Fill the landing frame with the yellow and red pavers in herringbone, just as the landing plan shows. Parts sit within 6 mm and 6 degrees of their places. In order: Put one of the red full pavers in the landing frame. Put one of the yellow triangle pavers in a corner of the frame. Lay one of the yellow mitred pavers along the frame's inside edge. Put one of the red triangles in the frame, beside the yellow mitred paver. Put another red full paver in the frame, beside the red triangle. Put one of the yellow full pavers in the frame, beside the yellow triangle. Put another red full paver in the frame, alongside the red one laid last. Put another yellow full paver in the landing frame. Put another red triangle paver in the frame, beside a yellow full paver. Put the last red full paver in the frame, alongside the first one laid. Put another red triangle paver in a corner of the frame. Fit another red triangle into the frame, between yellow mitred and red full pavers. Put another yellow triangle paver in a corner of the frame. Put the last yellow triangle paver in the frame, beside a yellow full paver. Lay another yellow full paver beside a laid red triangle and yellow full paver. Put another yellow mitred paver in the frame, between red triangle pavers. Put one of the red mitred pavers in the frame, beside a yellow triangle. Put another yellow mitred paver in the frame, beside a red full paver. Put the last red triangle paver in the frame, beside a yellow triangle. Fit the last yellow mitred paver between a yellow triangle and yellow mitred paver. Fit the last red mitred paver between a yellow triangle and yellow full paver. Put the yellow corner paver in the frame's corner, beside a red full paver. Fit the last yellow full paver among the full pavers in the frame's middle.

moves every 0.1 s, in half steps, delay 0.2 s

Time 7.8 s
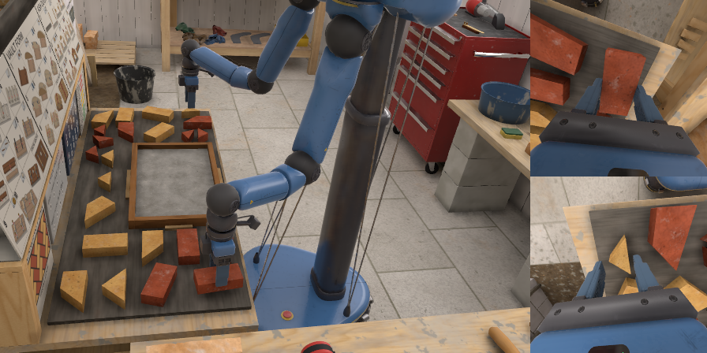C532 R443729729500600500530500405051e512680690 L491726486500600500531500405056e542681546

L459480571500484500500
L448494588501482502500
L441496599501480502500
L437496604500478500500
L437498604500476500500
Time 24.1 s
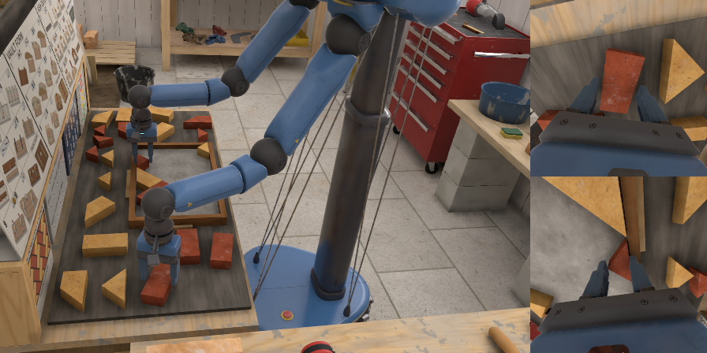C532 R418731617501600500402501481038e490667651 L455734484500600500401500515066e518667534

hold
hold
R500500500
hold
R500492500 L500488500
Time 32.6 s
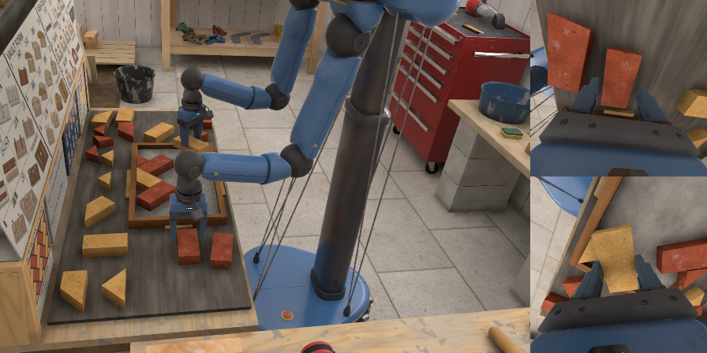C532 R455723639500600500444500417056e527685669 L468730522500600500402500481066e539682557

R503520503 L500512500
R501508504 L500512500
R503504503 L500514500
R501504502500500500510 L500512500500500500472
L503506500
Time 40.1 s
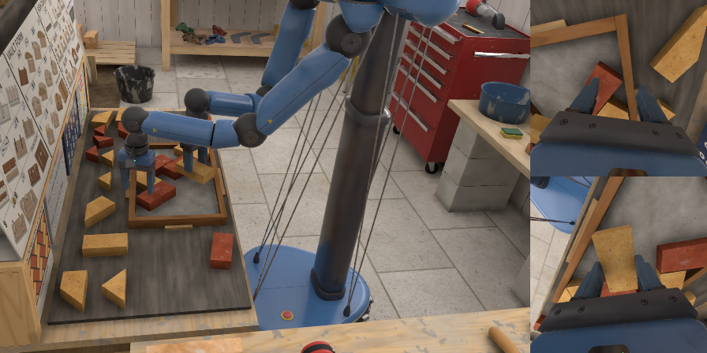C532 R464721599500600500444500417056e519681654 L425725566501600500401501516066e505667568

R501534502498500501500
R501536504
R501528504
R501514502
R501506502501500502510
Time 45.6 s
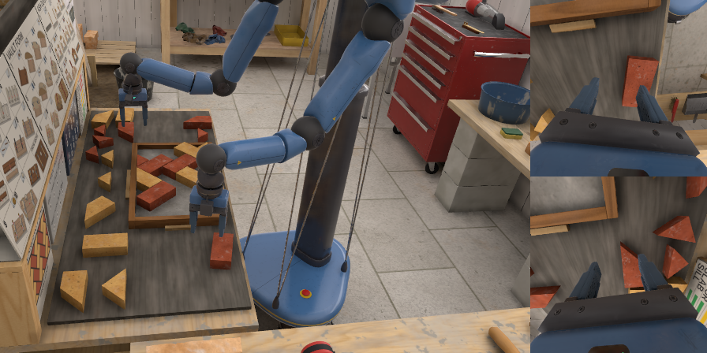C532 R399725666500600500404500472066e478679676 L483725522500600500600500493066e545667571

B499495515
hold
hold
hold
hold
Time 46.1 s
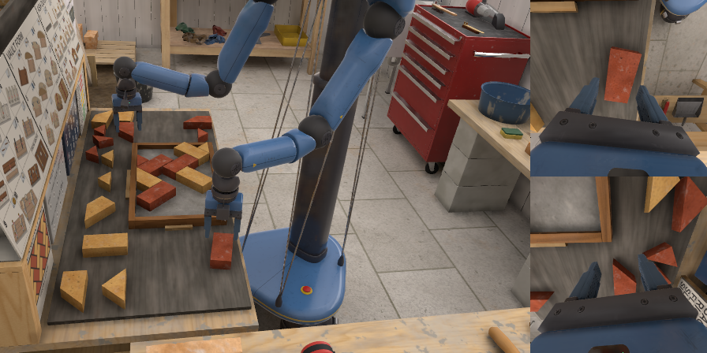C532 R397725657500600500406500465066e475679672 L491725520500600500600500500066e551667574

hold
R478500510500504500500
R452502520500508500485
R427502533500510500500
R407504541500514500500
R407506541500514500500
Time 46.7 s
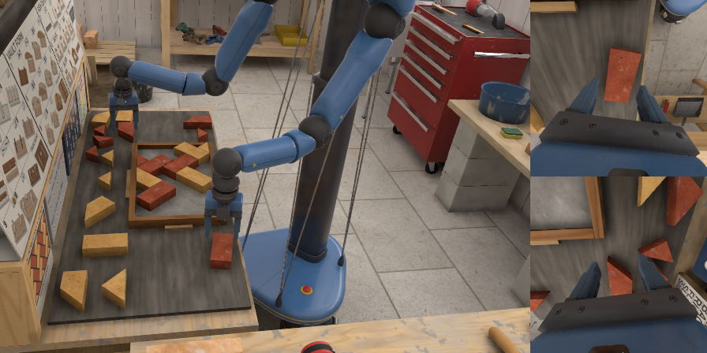C532 R392725659500600500405500468066e470677672 L491725520500600500600500500066e551667573

R416510536501512502500
R439512529500510503500
R461510518500506503500
R481506508
R494500502500502500500
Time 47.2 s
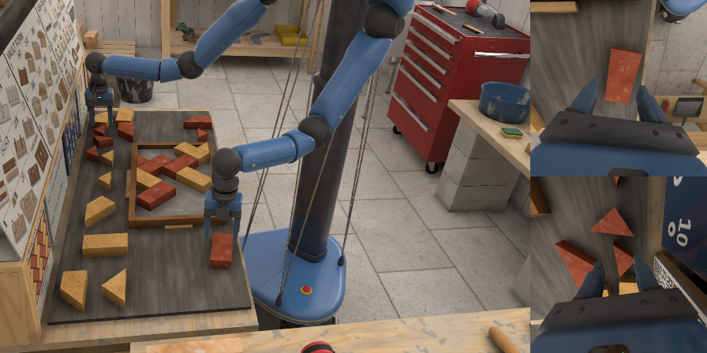C532 R369728669501600500402501479051e449664675 L491725520500600500600500500066e551667574

hold
hold
R500518500
R499532498500500503500
R502530499
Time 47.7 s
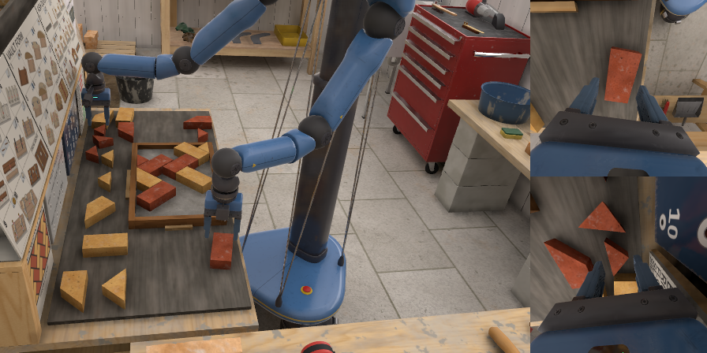C532 R367728670501600500402501481051e446661675 L491725520500600500600500500066e551667574

R502520499500500500470
R500510500
hold
hold
hold
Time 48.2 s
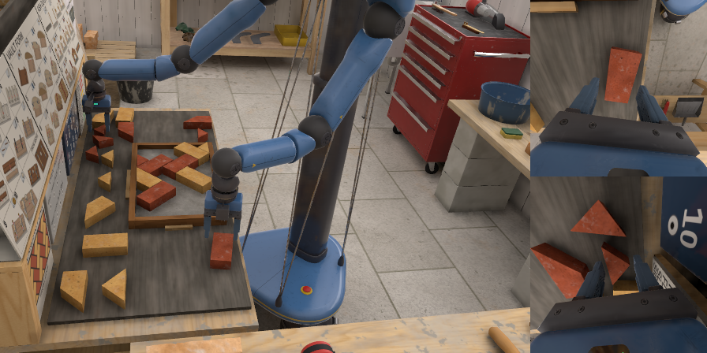C532 R367735670500600500402500481051e445660675 L491725520500600500600500500066e551667574

hold
R500494500
R500476500
R502458499
R509448498500496500500
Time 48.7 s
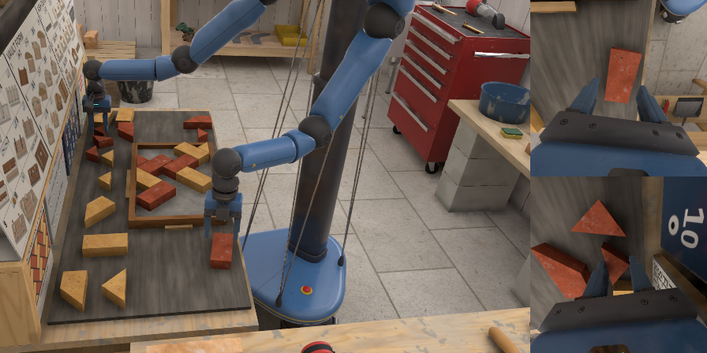C532 R367735670500600500402500481038e445660675 L491725520500600500600500500066e551667573

R516448495500490500500
R532456489500478500500
R553466483500466500500
R577482474500452497500
R596496469500440497500
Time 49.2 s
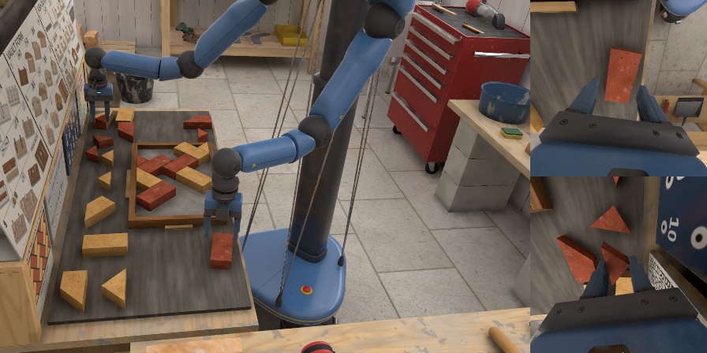C532 R371722669499600500404499472038e451665675 L491725520500600500600500500066e551667573

R608502465500432500500
R614500463500428500500
R616500463500428497500
R614502463500428497500
R614502463499426498500
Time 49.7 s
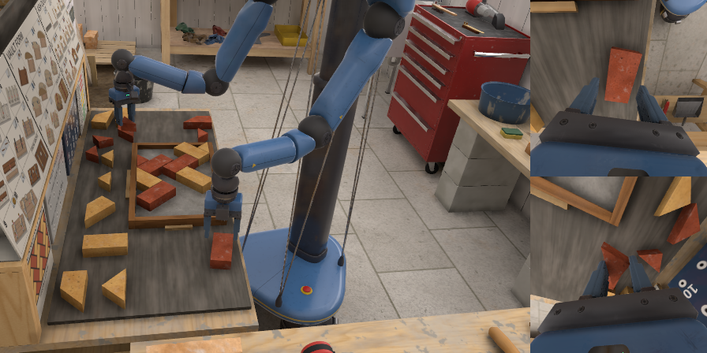C532 R397720660499600500435499424038e475679673 L491725520500600500600500500066e551667573

R614502463499428498500
R603500466500434497500
R587502471502444499500
R563508480500458500500
R541512487499472498500
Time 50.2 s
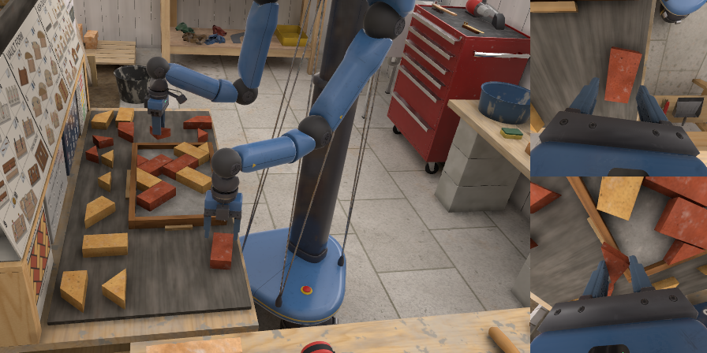C532 R428720650500600500497500400038e500685676 L491725520500600500600500500066e551667573

R521508494
hold
hold
hold
R500504500 L503512500
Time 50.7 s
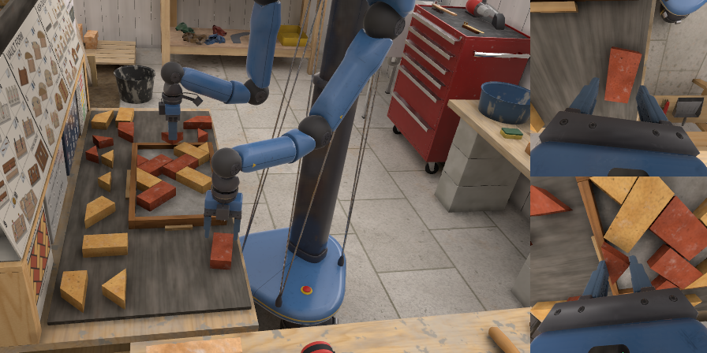C532 R438722647500600500519500402038e508686679 L491725520500600500600500500066e551667574

R500510500503500500500 L506524501
R500524500 L506528501
R500536500 L504526499500498500500
R501530502 L503524500
R504516502 L500520500
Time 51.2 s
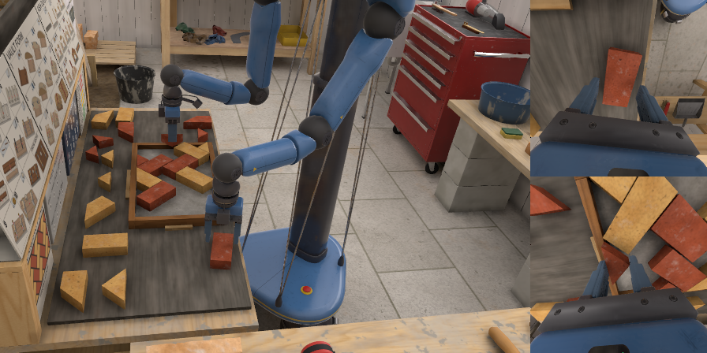C532 R438725647500600501519501402038e508686679 L492729520500600500600500500066e551667574

R504508502 L500516500
R501504502500500500511 L501514502500500500472
hold
L500502500
hold
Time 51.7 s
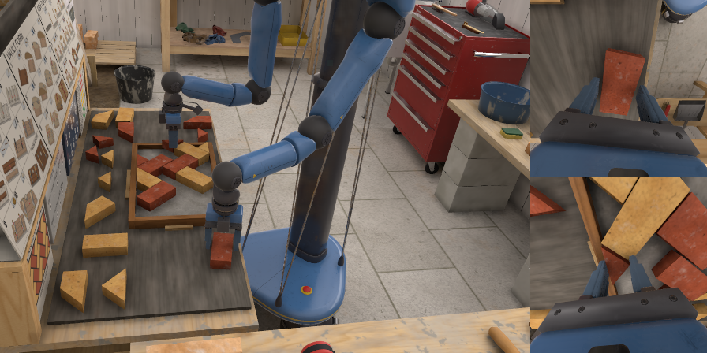C532 R438730647500600501519501402038e510686679 L492735520500600500600500501066e551667573

hold
hold
L500496500
R500486500 L500478500
R497474500 L498456501
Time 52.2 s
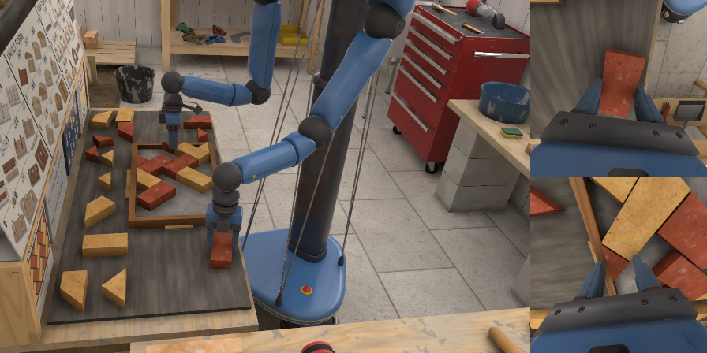C532 R438730647500600501519501402049e510686679 L492735520500600500600500501056e551667573

R481480495498512501500 L497444505500502500500
R458492490498528501500 L493442516500506500500
R431498484499542498500 L481452533500510500500
R410500477499554498500 L467464552500514500500
R399500476498562501500 L454480573500522500500
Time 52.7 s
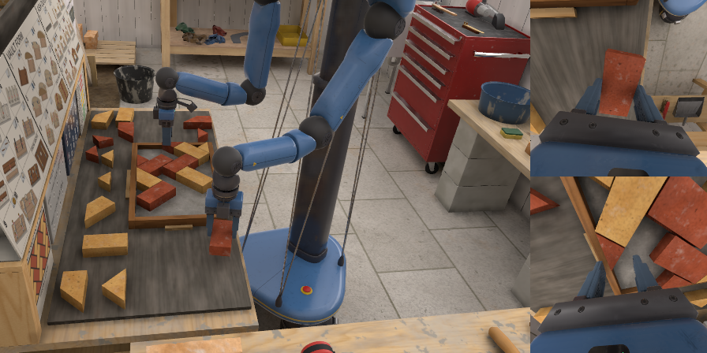C532 R432726646500600500504500400049e505686677 L491723523500600500600500497056e551668575

R395498474498564501500 L444492593500528500500
R393498473498564501500 L439496606500532500500
R395498474500566503500 L435496611500534500500
R395498474498566504500 L435498611500534500500
R395498474498564504500 L437498610500532500500
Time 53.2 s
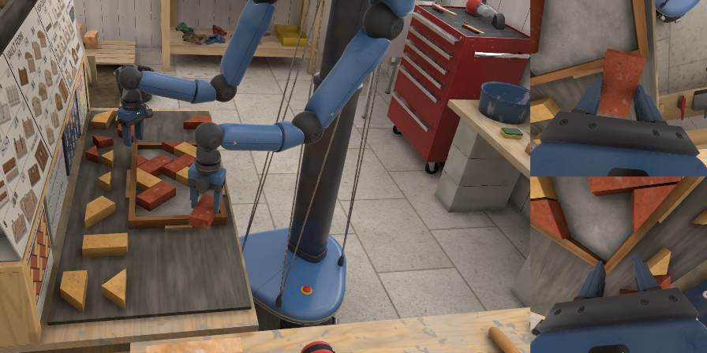C532 R403726638500600499447499415049e479680668 L476720546500600500596500473056e546669584

R404502477500560503500 L441496599501528502500
R417508480500550503500 L450496584501526502500
R441512484500536503500 L465502562500518500500
R464512490500524503500 L479506540500512500500
R485506494500512503500 L491504520
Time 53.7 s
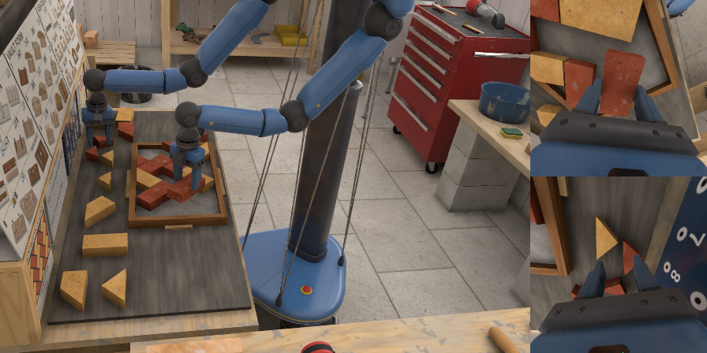C532 R377728632498600499410498456049e455666659 L460720573500600500585500447056e537666594

R499500498
hold
hold
R494508499 L502500499
R489518499 L502508499
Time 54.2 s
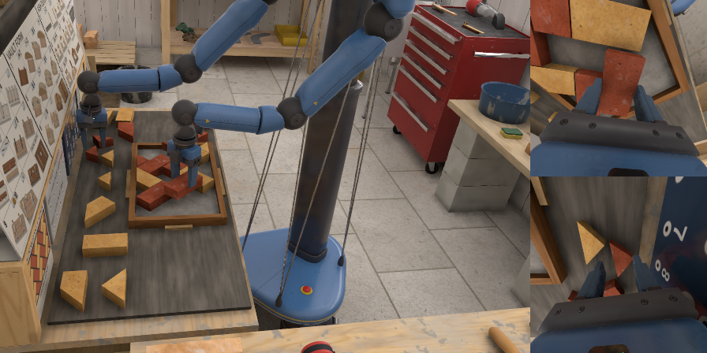C532 R374729631497600500407497464049e450662658 L458722577500600500583500444056e535665596

R489516499 L500522500
R492512499 L501534502
R494510499 L503526503
R500510500 L501514504
R501508502 L500504503
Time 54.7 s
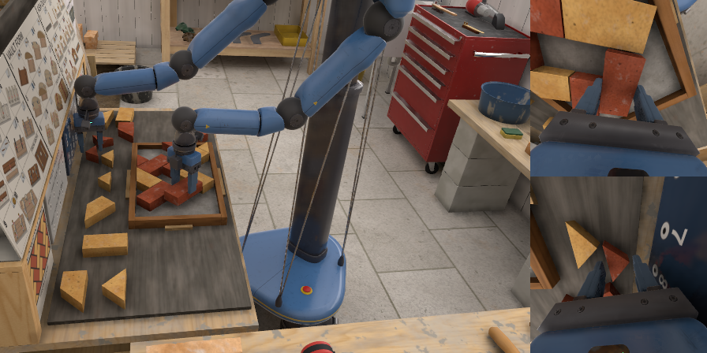C532 R371733630497600500407497464049e447658657 L458728577500600500583500444056e535665596

R501508502498500501472 L501504502500500500510
hold
hold
hold
hold
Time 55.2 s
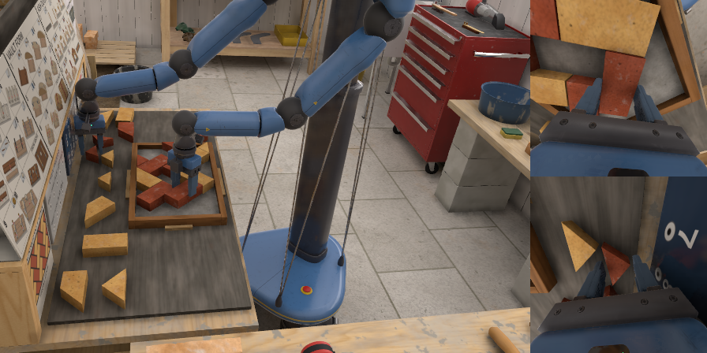C532 R371735630497600499407497464049e446658657 L458730578500600500583500444062e535665597

hold
R502498499 L501498502
R506488501 L501486502
R512476503 L504474499
R512462503 L522476485500506500500
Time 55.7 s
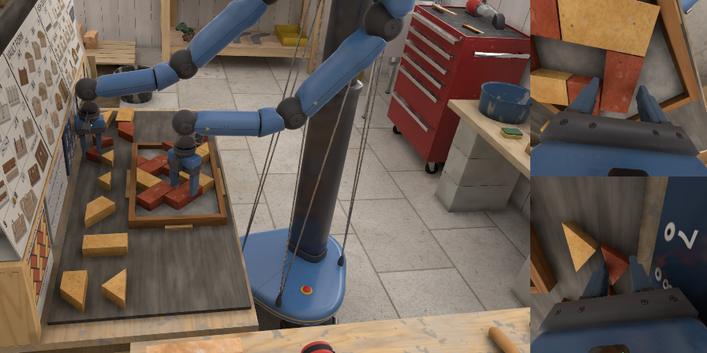C532 R371735630497600499407497464038e446658657 L458729578500600500583500444066e535665597

R510452502502498499500 L546484468500516500500
R506452501502496499500 L572494450502524499500
R506458501500492500500 L591498437502530499500
R512468503500482500500 L603500430500534500500
R523480507500472500500 L609500425500536500500
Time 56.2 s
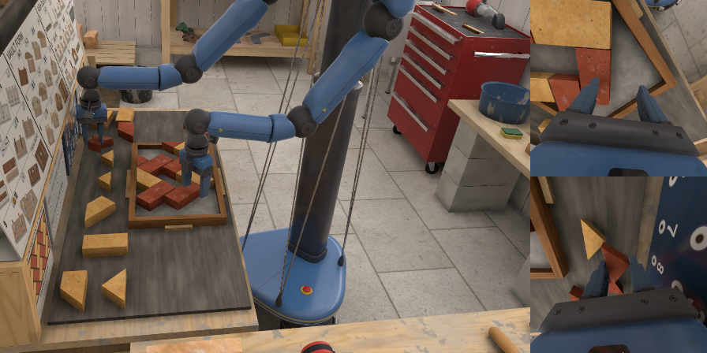C532 R374724631497600499408497461038e450662658 L470725569500600500574500433066e543670595

R537490511500462500500 L611500424499538498500
R550496514500456500500 L609500425499538498500
R554498516502456499500 L609502425499538498500
R552500514502456499500 L611502424500536500500
R552500514500456500500 L612500423499536498500
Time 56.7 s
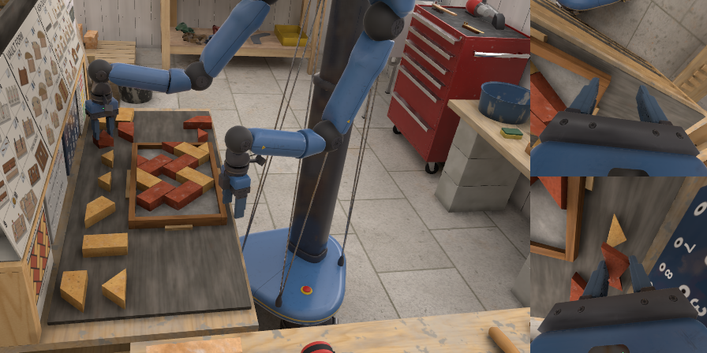C532 R383720634497600498425496433038e458669661 L500725549500600500546500411066e564680593

R554500513499456498500 L610500422499538498500
R552500514500456497500 L610500422499538498500
R552500514502456499500 L610500422499538498500
R554500516500456500500 L610500422499538498500
R554498516500456500500 L611502424499536498500
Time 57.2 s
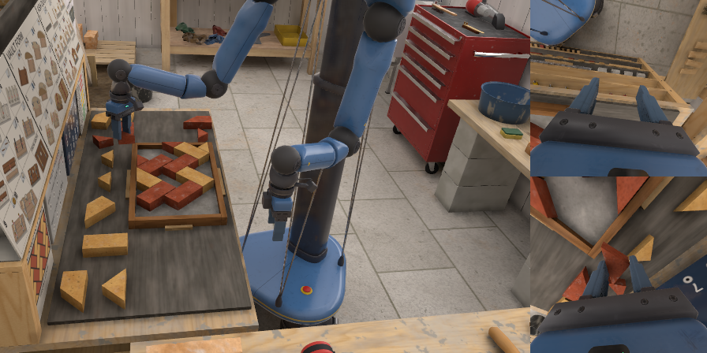C532 R398720638498600497460497408038e471677665 L531725528499600500512500401066e576682591

R552498514500456500500 L612500423499536498500
R552500514502456499500 L610500422499538498500
R548500512502460499500 L597500430499534498500
R542500510500466500500 L584500438499528498500
R529506507500476500500 L562500456499520498500
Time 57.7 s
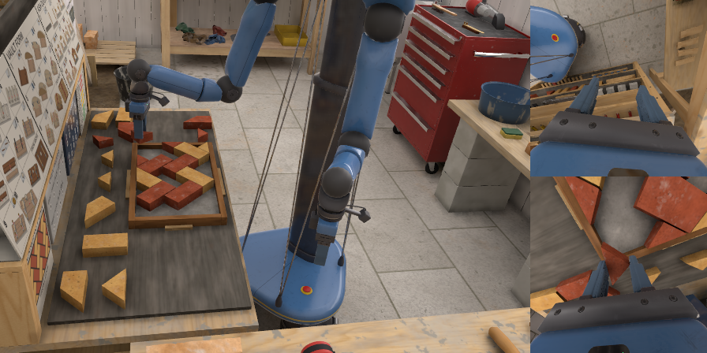C532 R413720642499600497502497400038e484682670 L561725507499600501476500403066e583681583

R518510506500484500500 L542498472499514498500
R508508504 L519498485
R501502502499498498500
L500500500
hold
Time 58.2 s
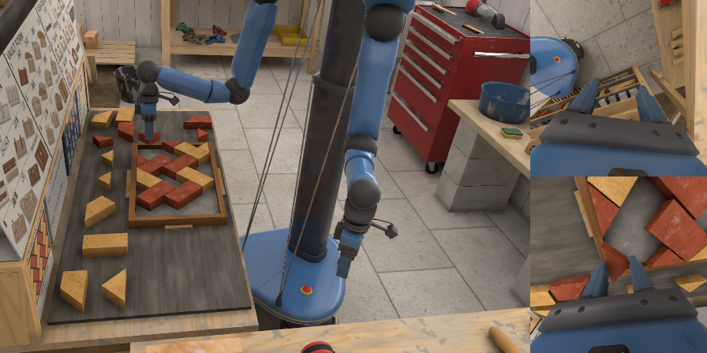C532 R419722643500600497519497402038e491684672 L573725498500600500463500407066e586679576

hold
R500502500503500500500
R500510500
R500524500
R498538501500502500500
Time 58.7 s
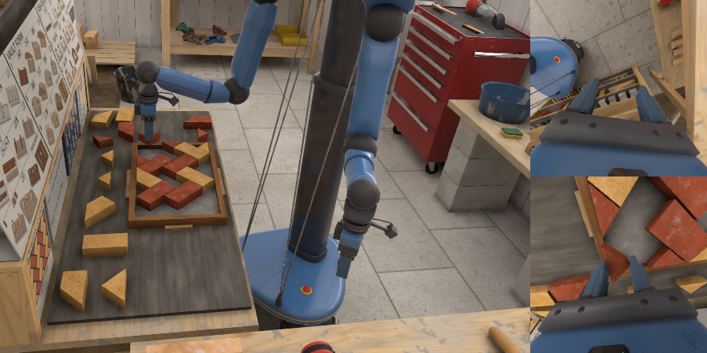C532 R418722643500600498520498402038e491684672 L573725498500600500463500407066e586679576

R498538504
R499528506
R500516503
R500508500500500500511
R500502500
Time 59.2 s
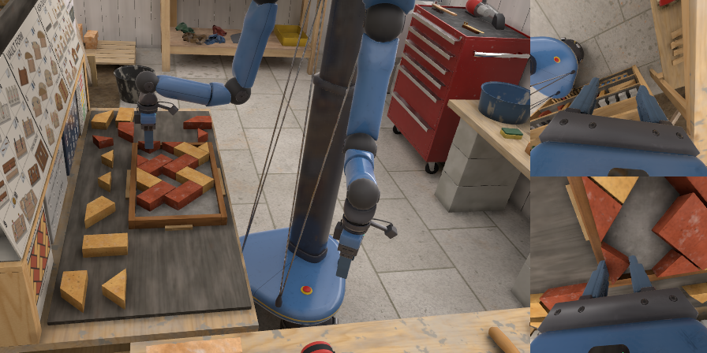C532 R418731644500600498519498402038e492684673 L573725498500600500463500407066e586679576

hold
hold
hold
hold
R500498500
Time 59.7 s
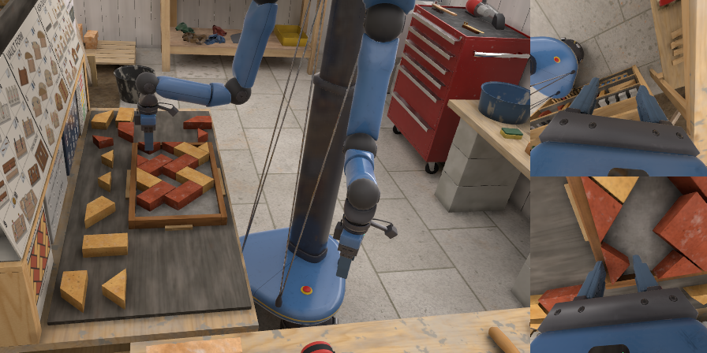C532 R418732644500600498519498402049e492684673 L573725498500600500463500407066e586679576

R500486500
R496474501
R478472505500504500500
R453478509500508500500
R424488514500514500500
R403496519503518500500
